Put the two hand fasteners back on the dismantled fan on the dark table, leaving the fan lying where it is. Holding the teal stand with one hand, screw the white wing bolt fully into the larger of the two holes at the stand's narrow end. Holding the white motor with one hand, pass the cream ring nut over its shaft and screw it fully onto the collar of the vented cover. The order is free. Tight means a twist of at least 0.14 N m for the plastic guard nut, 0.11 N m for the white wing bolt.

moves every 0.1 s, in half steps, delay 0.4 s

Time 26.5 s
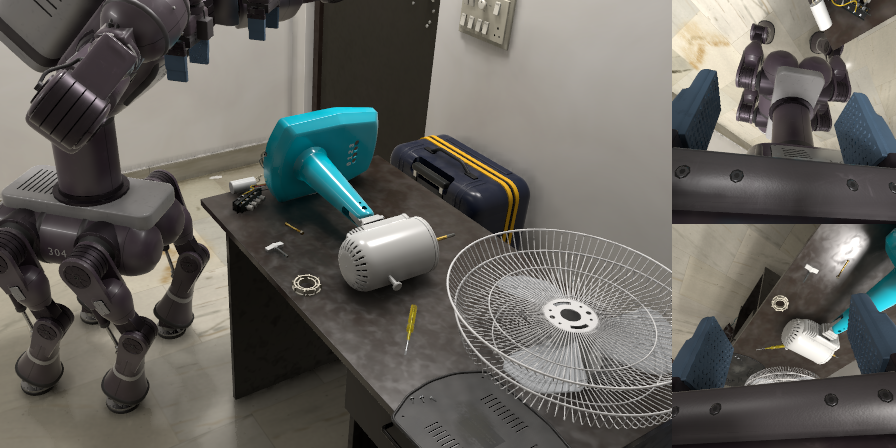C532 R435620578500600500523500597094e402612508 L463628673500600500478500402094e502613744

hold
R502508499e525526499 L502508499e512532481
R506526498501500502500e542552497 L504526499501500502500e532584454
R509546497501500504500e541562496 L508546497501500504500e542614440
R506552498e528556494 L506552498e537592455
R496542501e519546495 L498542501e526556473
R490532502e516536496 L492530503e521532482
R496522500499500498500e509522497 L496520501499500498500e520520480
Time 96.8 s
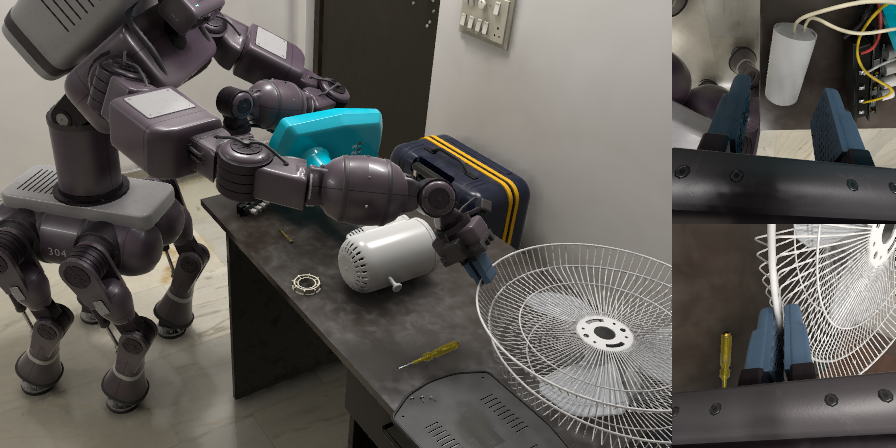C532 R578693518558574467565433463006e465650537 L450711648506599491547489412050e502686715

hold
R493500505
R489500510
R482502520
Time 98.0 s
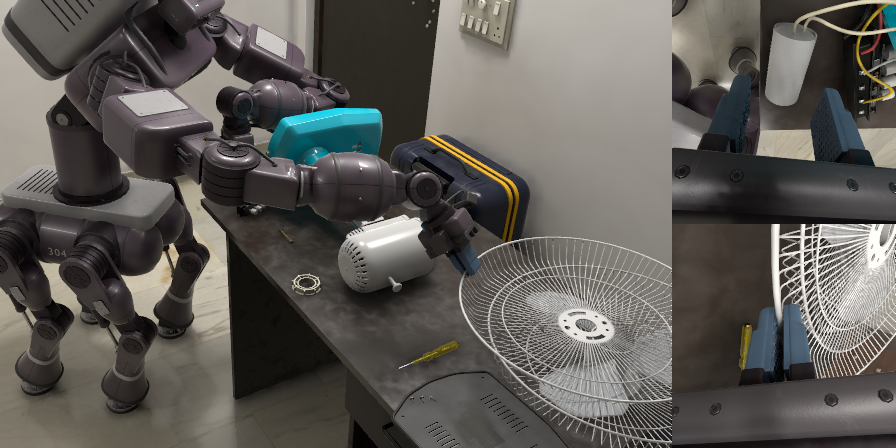C532 R572693524558574465564432463005e460649531 L450711648506599491547489412050e502686715

hold
hold
hold
hold
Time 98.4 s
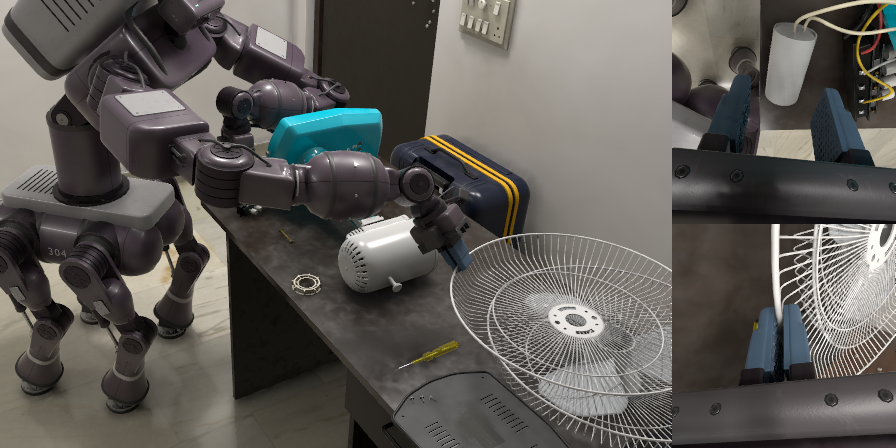C532 R569693528558574466564432463005e457649529 L450711648506599491547489412050e502686715

hold
R499500498
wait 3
R507500495502500499500
R513500489501500497500
R523502481499500496500
R530502478499500496500
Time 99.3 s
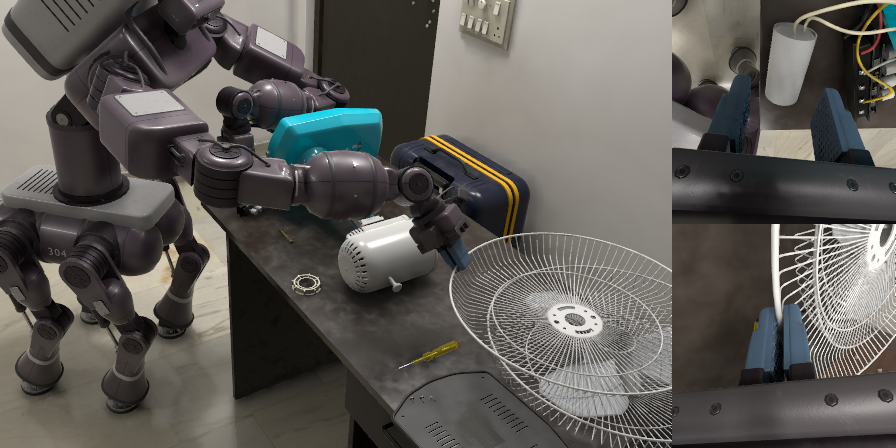C532 R569693528558574466564433463005e457649529 L450711648506599491547489412050e502686715

R535500474498500494500
R535498472497500492500
R536498472495500493500
R537496474495502493500
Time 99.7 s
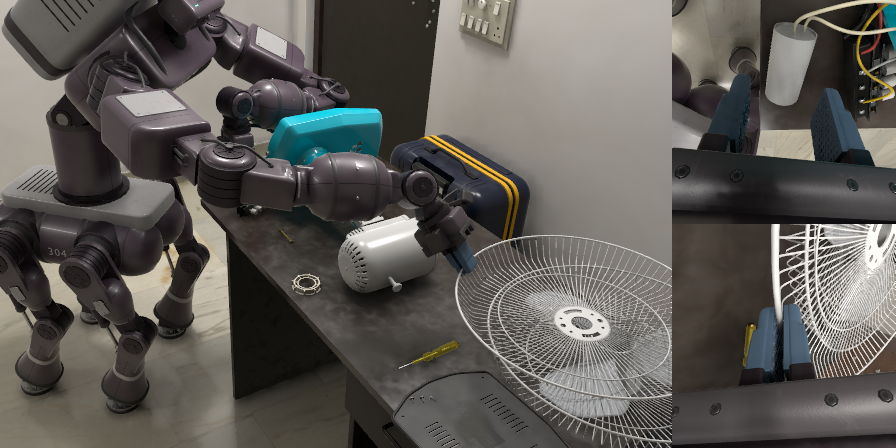C532 R572693525560573466563431464005e458649530 L450711648506599491547489412050e502686715

R533496475497502492500
R528498477497500492500
R521500482496500495507
R516498490497500497521
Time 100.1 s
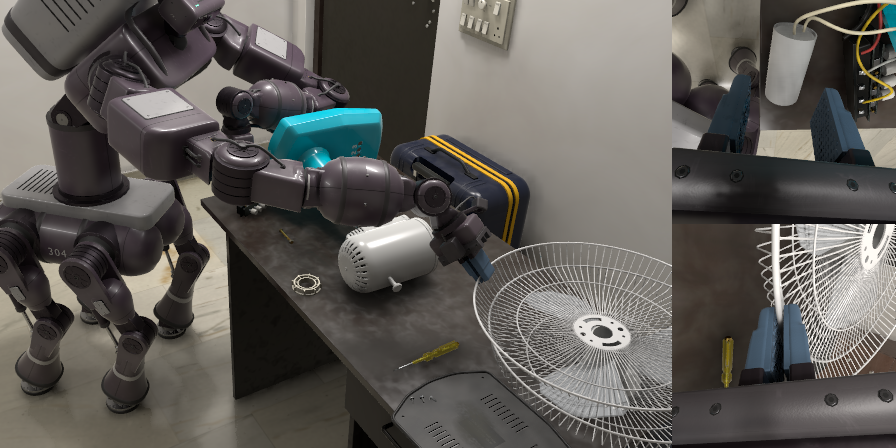C532 R579693519562570465561429466005e463651535 L450711648506599491547489412050e502686715

hold
hold
hold
R500502500
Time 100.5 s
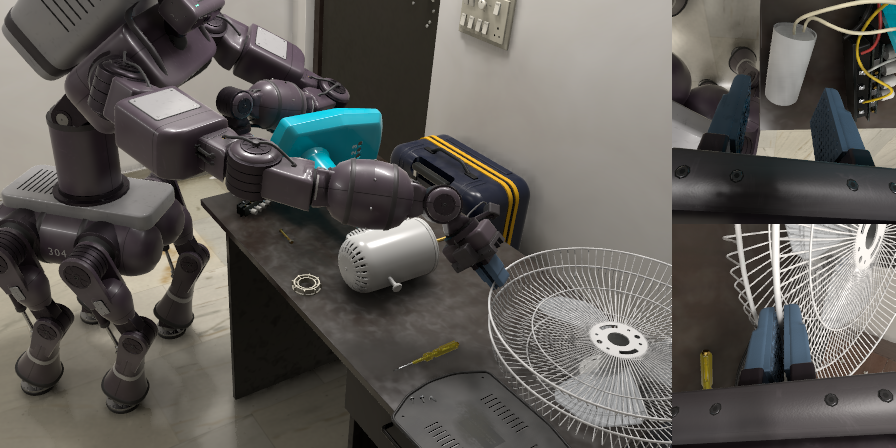C532 R584693515564567463559426467005e469652542 L450711648506599491547489412050e502686715

hold
R498498501
R486488507
R473480514
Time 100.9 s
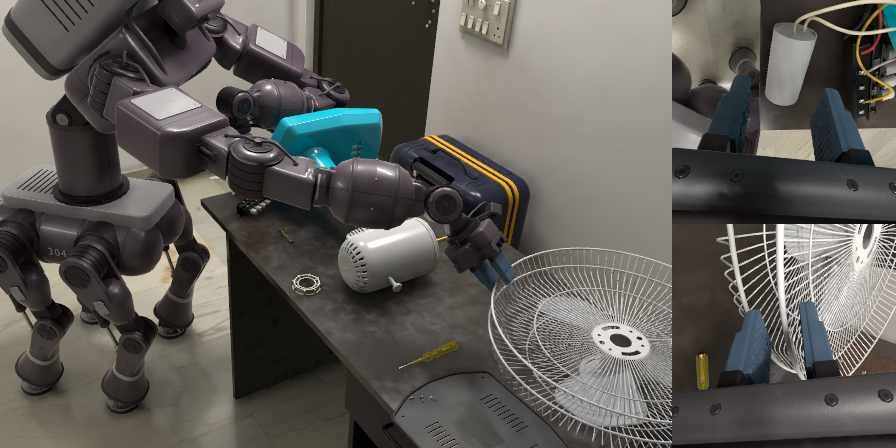C532 R585693515565567463558426467026e470652543 L450711648506599491547489412050e502686715

R462480518502500499500
R461492521
R473518512
R488538502501500502500
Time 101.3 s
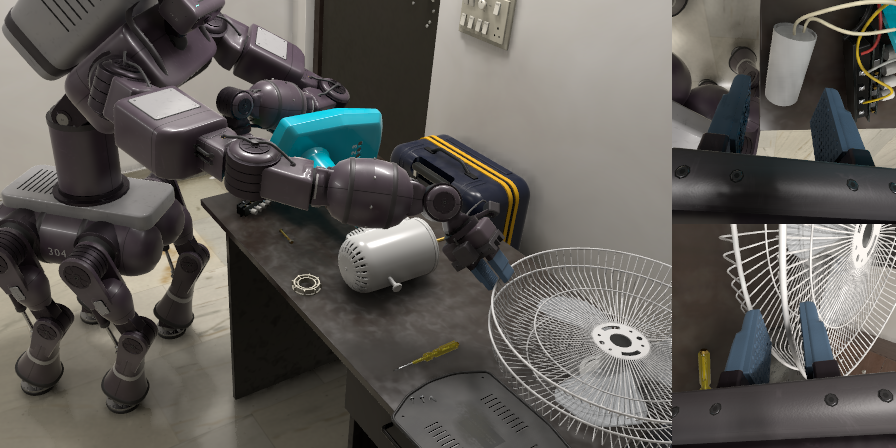C532 R582691516565567463558425467026e466651539 L450711648506599491547489412050e502686715

R505544496
R510536492
R509520497
hold
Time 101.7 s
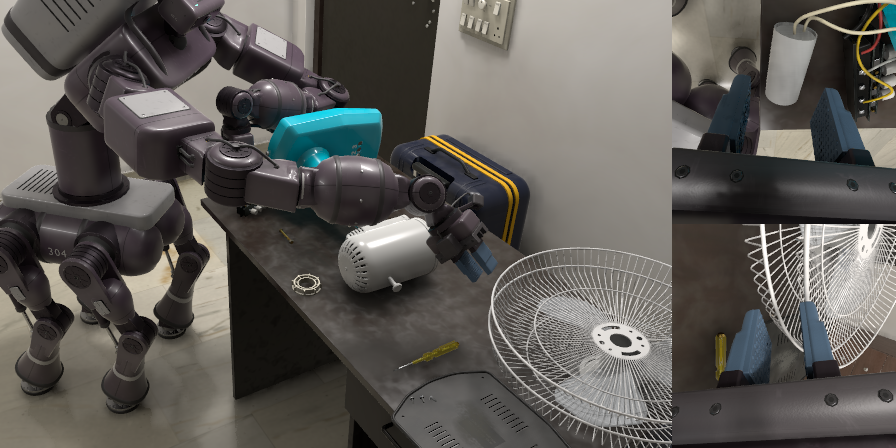C532 R577692519565567463558426467026e461650533 L450711648506599491547489412050e502686716

hold
hold
R500500500
hold
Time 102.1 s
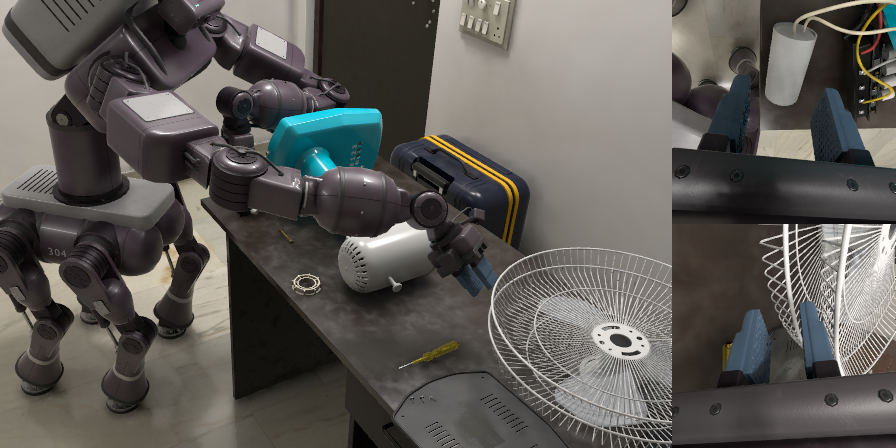C532 R578698518564567463558426466026e462654535 L450711648506599491547489412050e502686715

R505506496
R517516489
R525526487
R527526486
R521520488
R518516491
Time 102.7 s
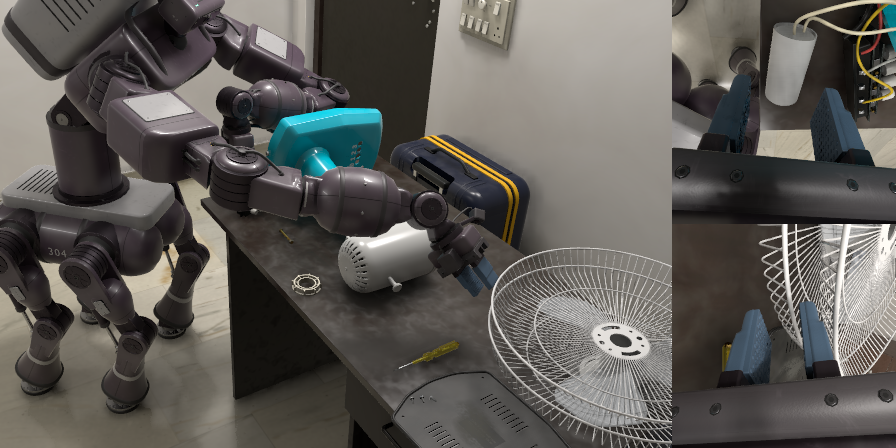C532 R579699517564567464558426466026e464655537 L450711648506599491547489412050e502686715

R511512494
hold
R501500497
R500500500499500498495
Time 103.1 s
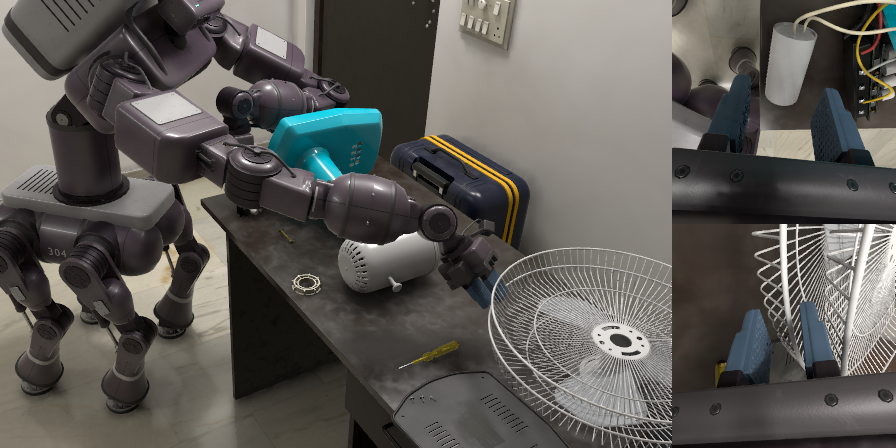C532 R584703515564567464559426466026e470657546 L450711648506599491547489412050e502686715

hold
R499500498
R500498500500500500495
R501500502500500500495
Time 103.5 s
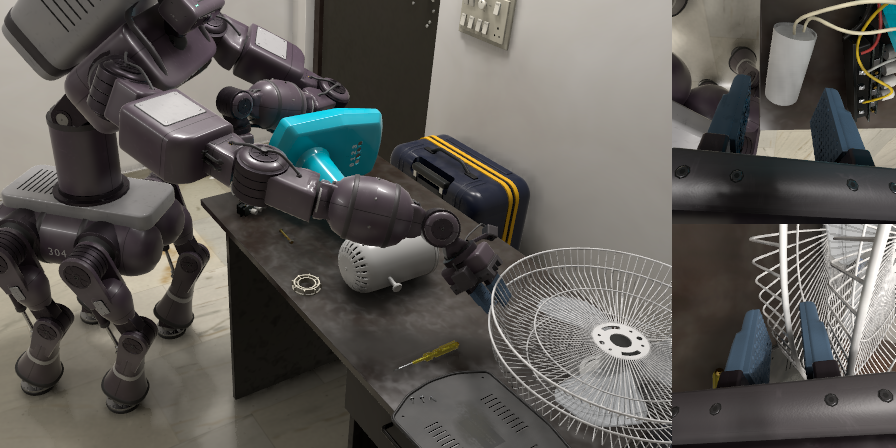C532 R585705514564567464558426467026e471658547 L450711648506599491547489412050e502686715

R500502500501500502495
R500502500500500500495
hold
hold
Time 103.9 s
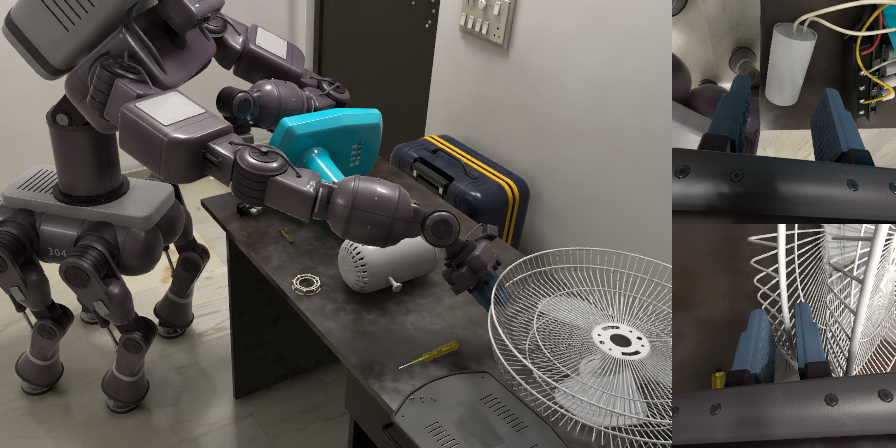C532 R585704514565567464558426467019e471658547 L450711648506599491547489412050e502686715

R496498501500502500496
R491498505500502500495
R483498513
R477498519501502497500
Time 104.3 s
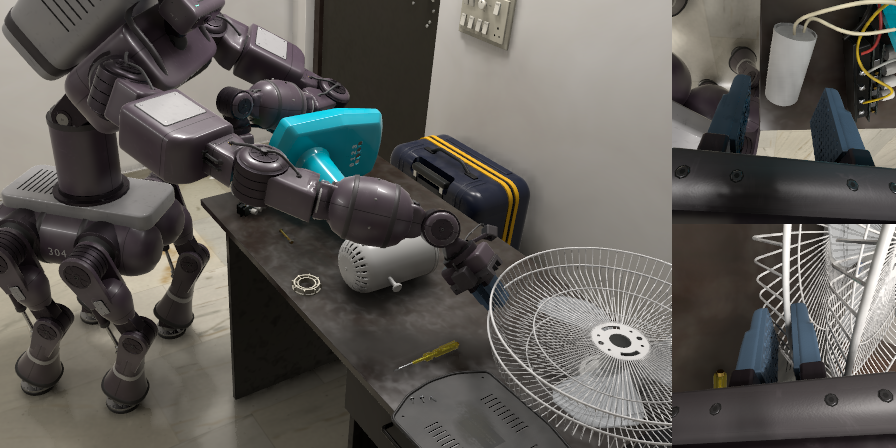C532 R585705514565567464559426467014e471658547 L450711648506599491547489412050e502686715

R472500523
R469500526499500498505e468488459
R468502529e469488462
R470500528
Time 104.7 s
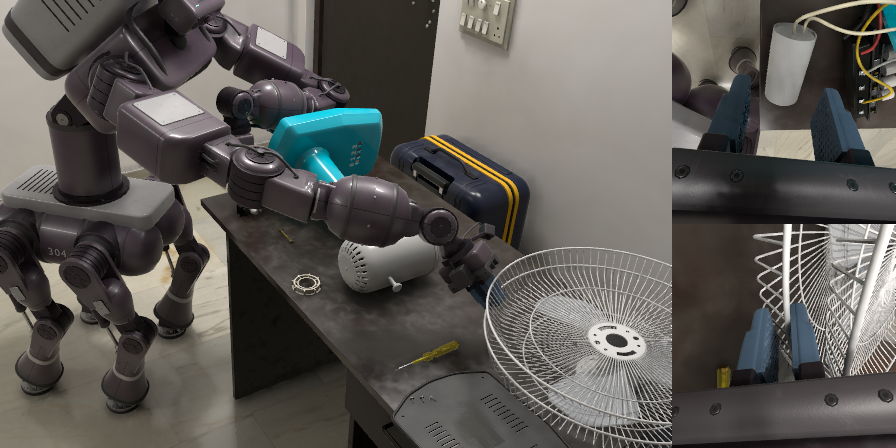C532 R582705516564568464559426467013e467657541 L450711648506599491547489412050e502686715

R473502525
R477500519
R484498514502500499505
R489498510
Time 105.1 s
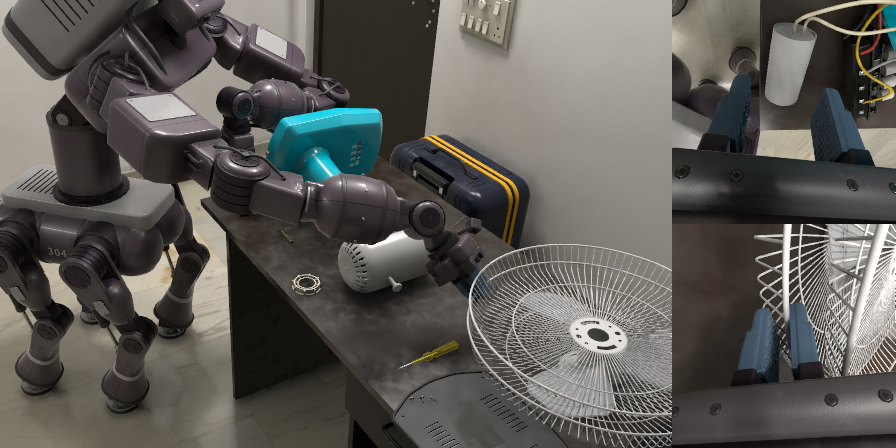C532 R576705522564567463558426467013e461655534 L450711648506599491547489412050e502686715

hold
hold
hold
R500500500499500498514
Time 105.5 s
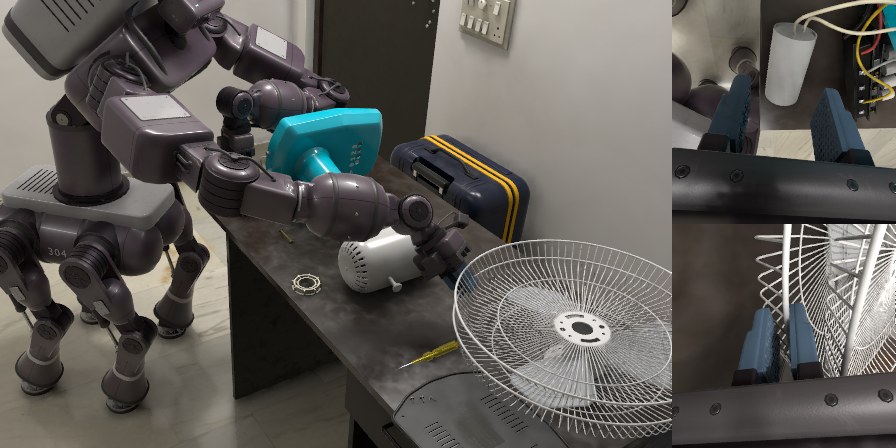C532 R572705525564568463559426466012e458655531 L450711648506599491547489412050e502686715

hold
hold
hold
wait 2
R489488506
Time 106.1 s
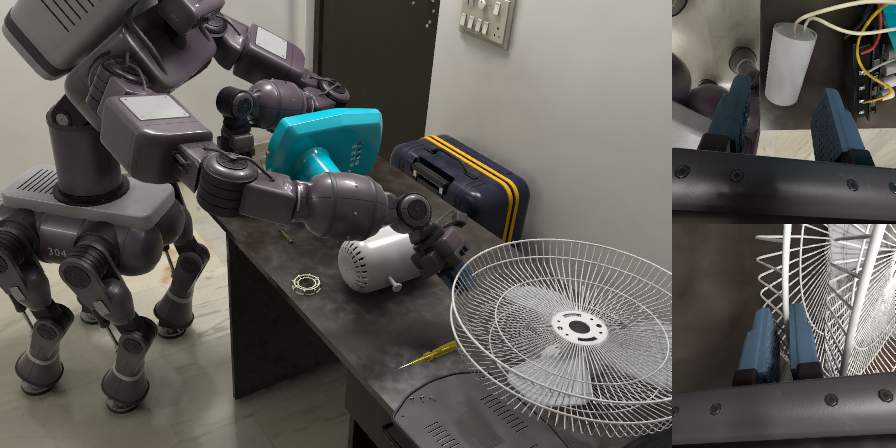C532 R572705526564568464559427466012e458655531 L450711648506599491547489412050e502686715

R470468517
R450452514502500499500
R437452496508500499500
R437466472518498498500
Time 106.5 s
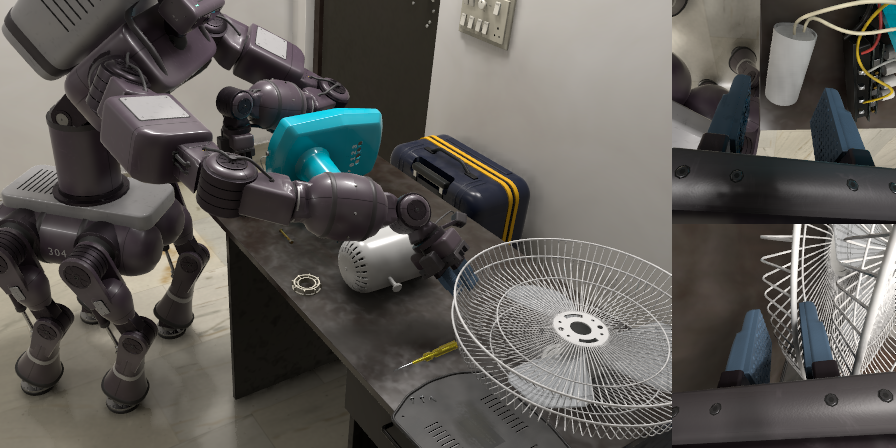C532 R572705526564567464558426466026e458655531 L450711648506599491547489412050e502686715

R445482454531498497500
R458492449539498496500
R465500451541498496500
R470504453541498496504
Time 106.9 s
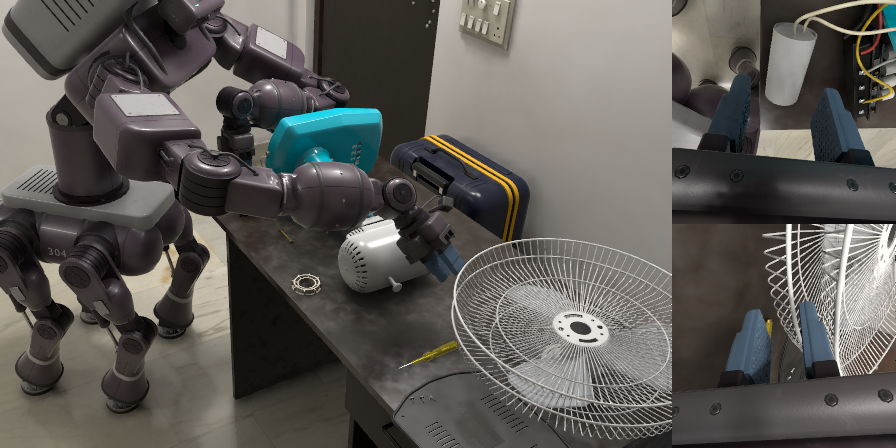C532 R561696527565568466558427463026e446648520 L450711648506599491547489412050e502686715

R475506454540500494500
R480508456542500493500
R480512458543498495500
R482514456540498494500
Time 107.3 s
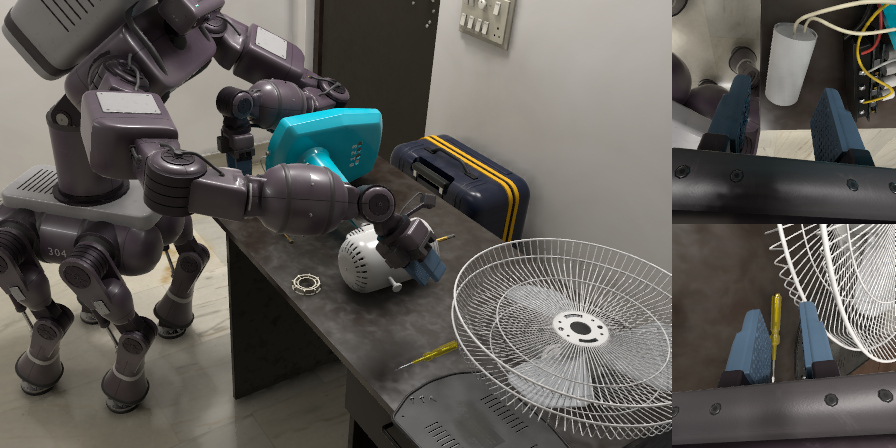C532 R552695517567573486556437446026e435646514 L450711648506599491547489412050e502686715

R484520457540498494500
R486528456540498494500
R490538455541498496500
R496546459535500496500
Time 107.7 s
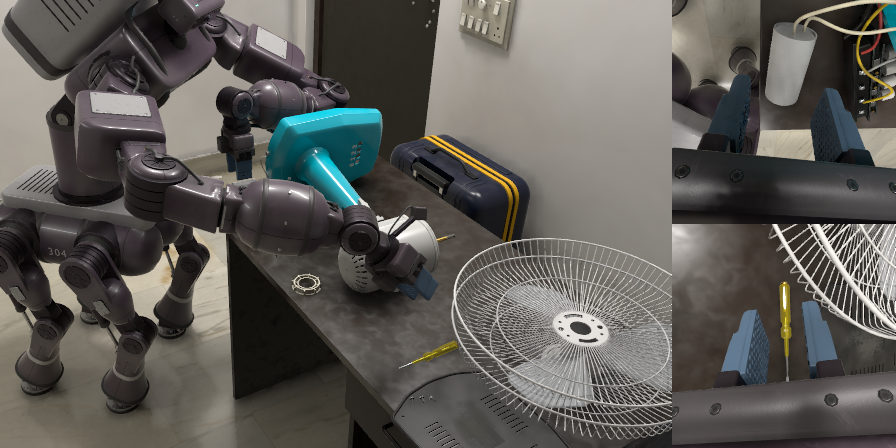C532 R548697508570571508555454430030e430649511 L450711648506599491547489412050e502686715

R503552469524500495500
R506542483514500497500
R504522492
hold
